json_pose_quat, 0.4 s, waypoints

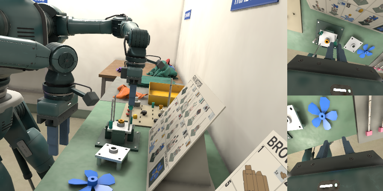R 361 -300 125, 1 1 -100, 1 -100 -1, 43. L 475 -2 167, 0 -1 -100, 17 -99 1, 12. Base. Camera 613 -819 421, -12 96 -27, 98 15 11
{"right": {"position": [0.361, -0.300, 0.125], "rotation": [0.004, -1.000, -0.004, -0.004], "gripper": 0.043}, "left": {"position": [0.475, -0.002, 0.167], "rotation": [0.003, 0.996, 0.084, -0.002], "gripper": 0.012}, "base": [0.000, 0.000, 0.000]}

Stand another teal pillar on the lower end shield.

{"left": {"position": [0.475, -0.002, 0.122], "rotation": [0.003, 0.997, 0.083, -0.002], "gripper": 0.000}}
